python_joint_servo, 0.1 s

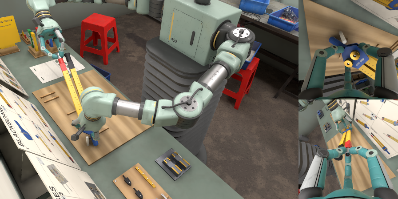R joints 88 60 -82 83 -69 82 -118, 548 -251 1061, 11 78 -61, 40 -60 -69, 8, tips 0 -14 144, 10 6 143, -10 5 143. L joints 74 15 -77 67 -119 94 -20, 574 3 868, -9 -35 -93, 77 -62 16, 50, tips 0 38 146, 18 -11 145, -34 -21 146. Torso joints 363. Base. Camera 856 555 1586, -54 -51 -67, -74 66 10
right.servo_j([1.532, 1.041, -1.435, 1.454, -1.212, 1.433, -2.052])
right.gripper.move(0.008)
right.move_thumb(0.000, -0.014, 0.144)
right.move_index(0.010, 0.006, 0.143)
right.move_middle(-0.010, 0.005, 0.143)
left.servo_j([1.293, 0.259, -1.351, 1.169, -2.074, 1.649, -0.353])
left.gripper.move(0.050)
left.move_thumb(0.000, 0.038, 0.146)
left.move_index(0.018, -0.011, 0.145)
left.move_middle(-0.034, -0.021, 0.146)
torso.move(0.363)
base.move(0.000, 0.000, 0.000)

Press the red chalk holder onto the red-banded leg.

right.servo_j([1.534, 1.045, -1.434, 1.455, -1.212, 1.437, -2.053])
right.gripper.move(0.000)
right.move_thumb(0.000, 0.001, 0.136)
right.move_index(-0.009, -0.004, 0.130)
right.move_middle(0.009, -0.005, 0.130)
left.servo_j([1.290, 0.264, -1.347, 1.171, -2.070, 1.647, -0.356])
left.gripper.move(0.035)
left.move_thumb(0.000, 0.025, 0.143)
left.move_index(0.014, -0.009, 0.144)
left.move_middle(-0.019, -0.006, 0.140)
